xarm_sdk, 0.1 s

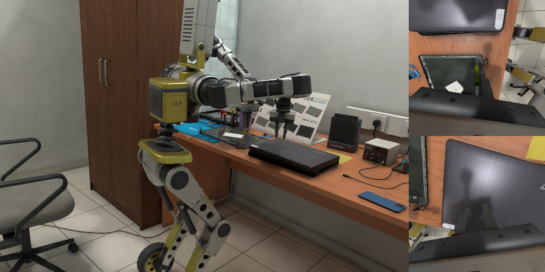R 459 -143 856, 4 4 -100, 62 -79 0, 26. L 375 25 875, -1 3 -100, -100 2 1, 10. Base. Camera -671 -1324 1320, 49 82 -29, 86 -50 4
right.set_servo_cartesian([458.5, -142.7, 856.2, -179.8, -3.2, 38.1])
right.set_gripper_position(202)
left.set_servo_cartesian([375.0, 24.8, 875.4, 179.3, 1.5, -91.2])
left.set_gripper_position(79)
base.move(0.0, 0.0, 0.0)

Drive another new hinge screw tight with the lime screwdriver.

right.set_servo_cartesian([458.6, -142.8, 856.2, -179.8, -3.2, 38.1])
left.set_servo_cartesian([374.9, 24.6, 873.4, 179.3, 1.4, -90.5])
left.set_gripper_position(2)
base.move(-0.1, 0.0, 0.0)
